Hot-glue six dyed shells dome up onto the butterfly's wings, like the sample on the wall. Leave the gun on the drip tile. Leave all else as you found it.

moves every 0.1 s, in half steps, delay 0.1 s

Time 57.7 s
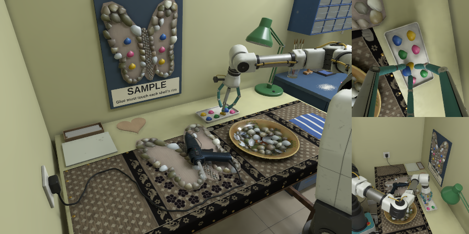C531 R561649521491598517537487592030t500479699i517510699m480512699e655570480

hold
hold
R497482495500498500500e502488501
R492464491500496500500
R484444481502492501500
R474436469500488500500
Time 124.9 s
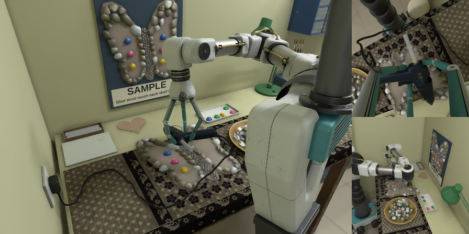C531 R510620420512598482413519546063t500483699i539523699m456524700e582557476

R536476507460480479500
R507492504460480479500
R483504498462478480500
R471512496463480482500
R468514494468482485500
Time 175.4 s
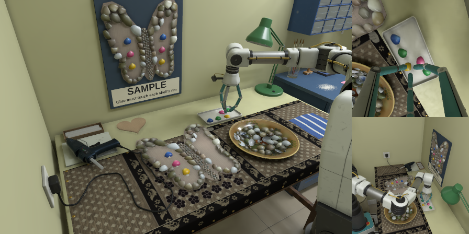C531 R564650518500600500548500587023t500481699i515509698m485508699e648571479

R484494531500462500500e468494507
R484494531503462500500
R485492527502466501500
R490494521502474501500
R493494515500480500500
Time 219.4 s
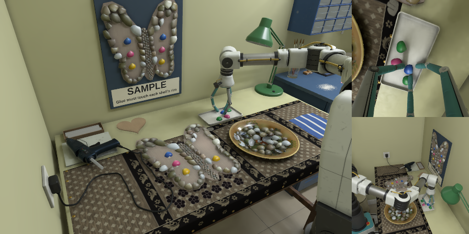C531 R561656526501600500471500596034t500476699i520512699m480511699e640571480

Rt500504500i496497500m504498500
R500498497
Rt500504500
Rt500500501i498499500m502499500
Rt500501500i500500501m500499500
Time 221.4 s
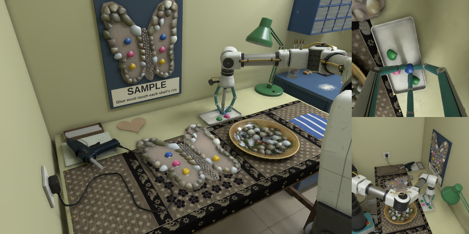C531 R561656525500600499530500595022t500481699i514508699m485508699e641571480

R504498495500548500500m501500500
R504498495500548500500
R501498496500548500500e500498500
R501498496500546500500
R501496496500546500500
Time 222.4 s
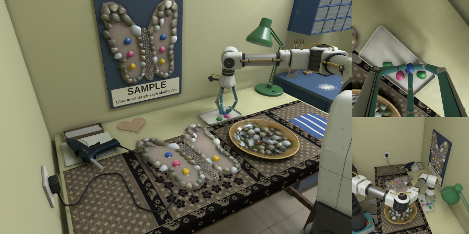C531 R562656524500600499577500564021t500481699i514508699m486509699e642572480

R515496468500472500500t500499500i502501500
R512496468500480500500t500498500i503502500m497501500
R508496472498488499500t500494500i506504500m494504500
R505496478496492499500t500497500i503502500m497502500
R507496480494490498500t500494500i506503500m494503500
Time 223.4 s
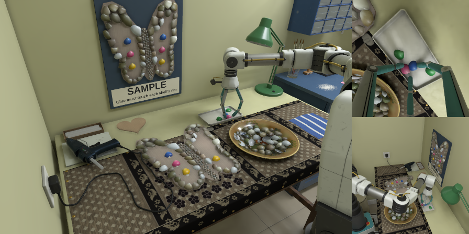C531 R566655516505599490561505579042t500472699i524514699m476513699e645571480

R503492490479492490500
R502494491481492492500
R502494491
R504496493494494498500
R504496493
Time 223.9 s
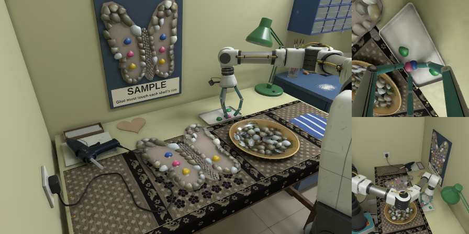C531 R567654514511597478558512581042t500472699i524514699m476513699e637572481

hold
hold
hold
R495496496513496503500t500501500i499499500m501500500
R490494497525494505500e528492498
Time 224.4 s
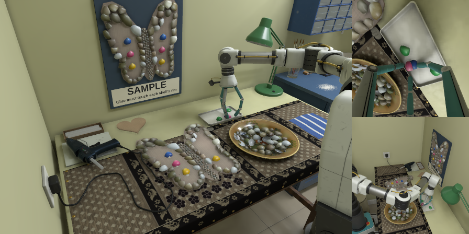C531 R568654514511597478556512582042t500472699i524514699m476513699e637572481

R485494493535490509500e537492497
R484494494539490510500t500501500i499500500m501499500
R485498493539490510500m501499500
R489500491540490508500m500500501
R492502488540490508500
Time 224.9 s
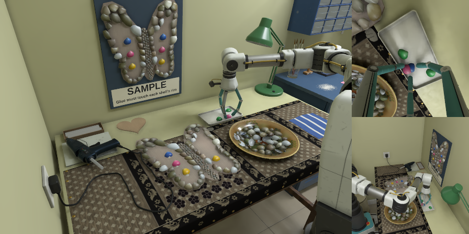C531 R565654515507600502551494586039t500474699i523513699m478513699e644570480

R496502486538490509500
R499502489528492508500
R499498492m500500499
hold
Rt500499500
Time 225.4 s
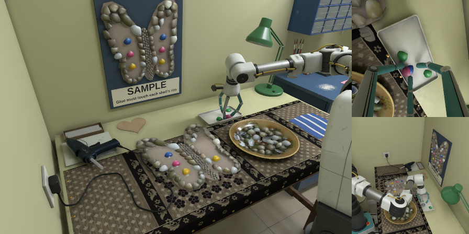C531 R564655514501597523547479586039t500474699i523513699m477513699e652572478

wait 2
Rt500504500i497498500m504498500
hold
Rt500504500i497498500
Rt500499500i497498500m499500500
Rt500501500i499500500m501499500
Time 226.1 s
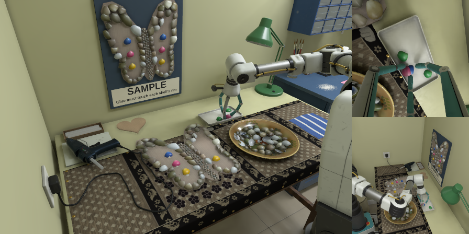C531 R564655514501597523547479586033t500477699i519511699m480512699e652572478

hold
Rm502499500
hold
Rt500502500m502498500
Ri500499500
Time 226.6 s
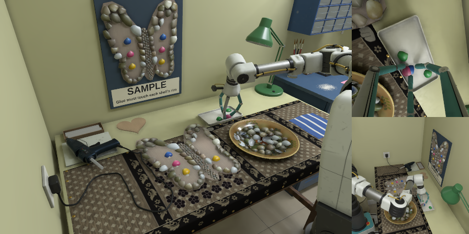C531 R564655514501597523547479586032t500477699i518511699m481512699e652572478

hold
hold
hold
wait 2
R501494498
R500490500
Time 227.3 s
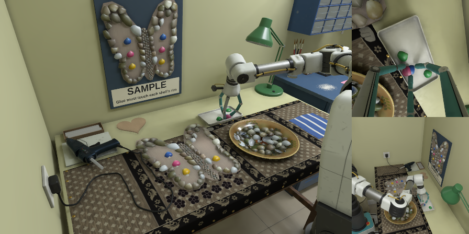C531 R564655514501597523547479586031t500478700i518510699m481512700e652572478

R500486500
R497480500
R497476500m501498499
R497470500
R498466499
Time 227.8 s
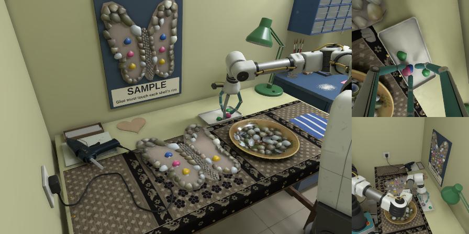C531 R563652515501597523547479586031t500478700i518510699m481512700e652571478

R501472498
hold
hold
R500496497
hold
hold
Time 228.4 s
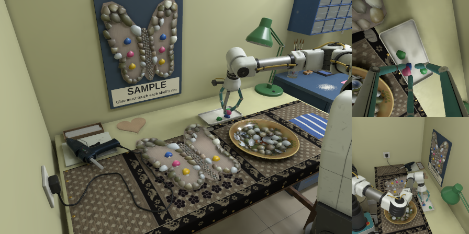C531 R563648515501597523547479586031t500478700i518510699m481511699e652570478

R493486486500496500500
R488474474499490502500
R476470451499480502500e502486501
R469474431497472503500
R458482411496466505500
R451490395496460505500
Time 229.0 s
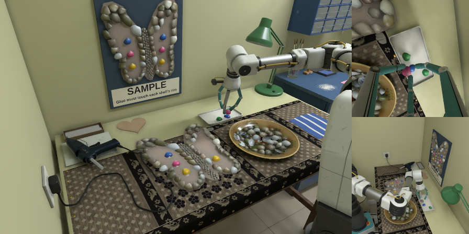C531 R560645509498597522539480590031t500478700i518510699m481511699e652568478

R444494384495456506500
R442496377495454506500
R441498375495452506500e472508505
R439498374495452506500e465506507
R439498374493452505500e459506507
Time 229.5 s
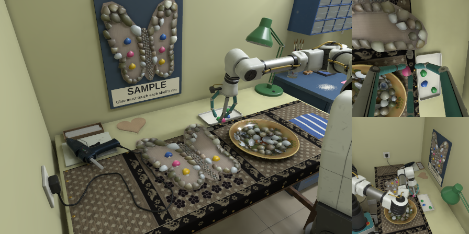C531 R549644487489598517512484598031t500478700i518510699m481511699e648570479

R441496375493452505500e455510506
R443498380493456505500e451512505
R446500385495460506500e449514504
R453500399496466505500
R459500412496472505500
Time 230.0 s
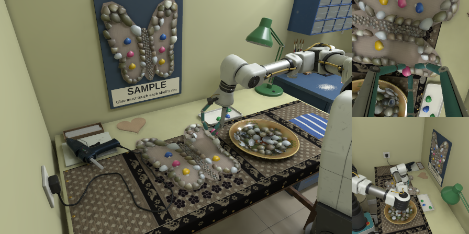C531 R537644462481598509481487597031t500478700i518510699m481511699e638572481

R468500433497478503500
R475500449497484503500
R485498469
hold
hold
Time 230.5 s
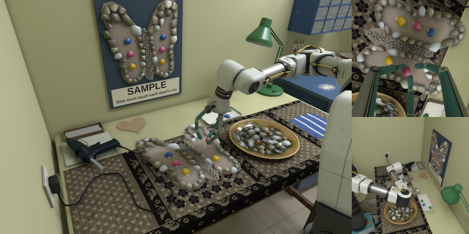C531 R530644449478597504467488594031t500478700i518510699m481511699e630574481

hold
hold
R500512497500498500500
R500528497
R500540497
R500544497
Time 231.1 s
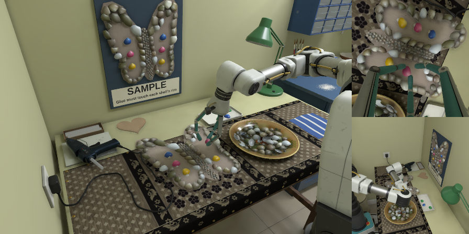C531 R530646448478597503466489593031t500478700i518510699m481511699e630575480

R500538497
R500530497
R500522497500498500500
R500516497
hold
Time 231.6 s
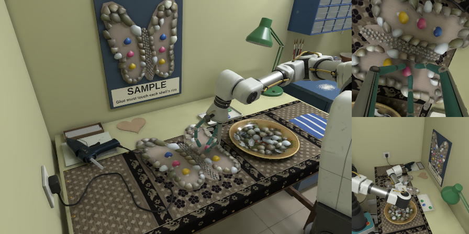C531 R530654448478597503465489593031t500478700i518510699m481511699e630579480

hold
Ri499500500m502499500
Rt500501500
Rt500502500
Ri499500500
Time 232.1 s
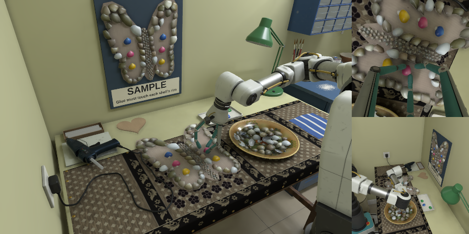C531 R529655448478597503464489593028t500479699i518510699m483510699e630580479

Ri501500500
Rt500501500i499500500m501499500
Rt500500499i501500500m500499500
Rt500496500i503502500m497501500
Rt500493500i505503500m494503500
Rt500493500i505503500
Rt500496500m497502500
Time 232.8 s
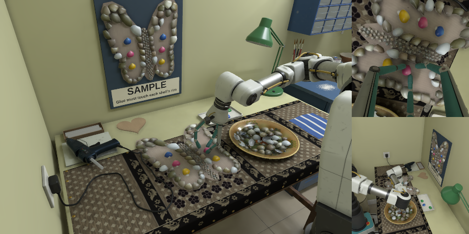C531 R530655448478597503464489593034t500477699i521512699m480511699e630580479

hold
R500492497
R500484497
R500468497
R500452497
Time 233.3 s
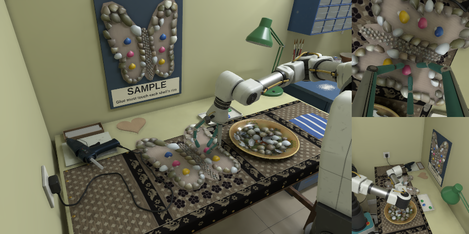C531 R530654448478597503464489593041t500473699i524514699m477513699e630579480

R500454497
R500468497
hold
hold
hold
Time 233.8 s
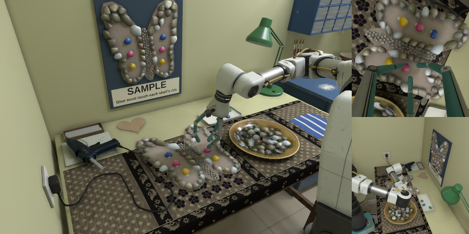C531 R530648448478597503464489593041t500473699i524514699m477513699e630576480

R505486512501498498500t500501500m501500500
R512476529500498497500t500504500i497498500m504498500
R526474556500496494500t500504500
R537480579499494492500t500504500i497498500m503498500
R549488600499492492500i497499499m503498499e564470499
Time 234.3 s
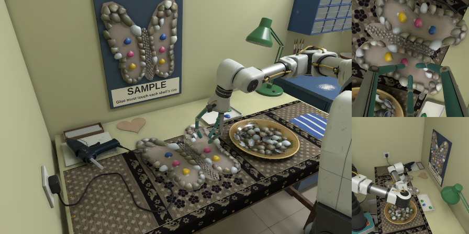C531 R532645453479598503463490592034t500477699i521512699m480511699e633574481

R554492615499492492500t500509497i489494497m512493496e566470496
R559494622499492492500t500501500i499500500m501499500e565472495
R559496625501492490500t500505499i494497499m506497499e555478494
R559498625501492490500t500496502i504502502m494504502e545482494
R558498626501492490500
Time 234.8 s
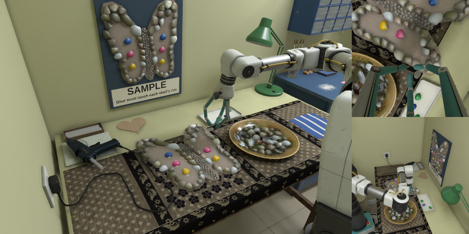C531 R543644477485599501457493590019t500483698i514508698m488507698e645569480

R561496626501492490500
R561496626501492490500
R559496625501492490500
R559498625501492490500
R559502625501492490500e496492502
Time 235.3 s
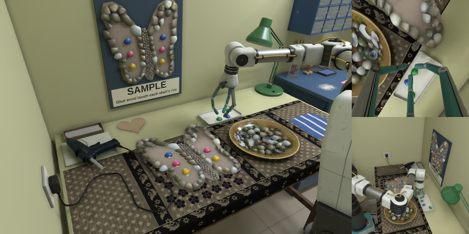C531 R556644503492600500452496587029t500479700i518510699m482511699e650566479

R559508622501492490500
R552514611502492491500
R544520596502494491500
R535520572504494493500
R527516552502496494500
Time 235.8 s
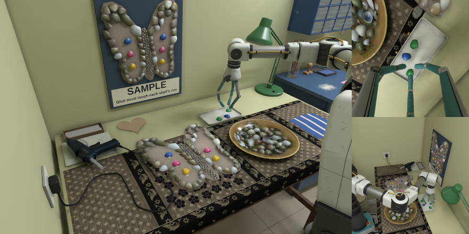C531 R567647526498600499447500585029t500479700i518510699m482511699e648566480

R516508530
hold
hold
hold
hold
hold
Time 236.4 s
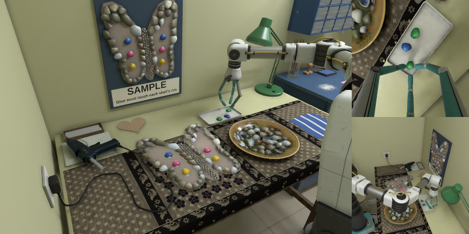C531 R570649531500600500446500584029t500479700i518510699m482511699e646567480

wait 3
R498510496500504500500
R498524496500506500500
R500532497500506500500
R500530497
R503522497
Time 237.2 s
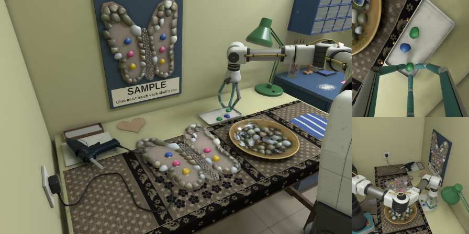C531 R569653531500600500448500585029t500479700i518510699m482511699e646568480

R501514496
R500508497
hold
hold
Rt500502500i498499500m501499500
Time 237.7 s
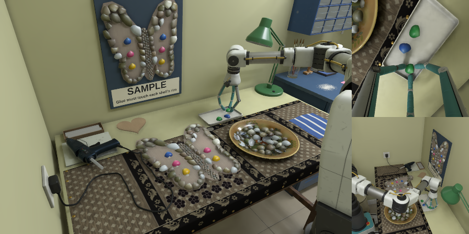C531 R569656531500600500448500586029t500479700i518510699m482511699e645569480

Ri499499500
Ri499499500
Rt500501500
Rt500502500i499499500m501499500
Rt500501500i499500500
R500496497500502500500
R498496496500512500500t500499500
R495498493500524500500e497494500
R494498492500536500500e494498500
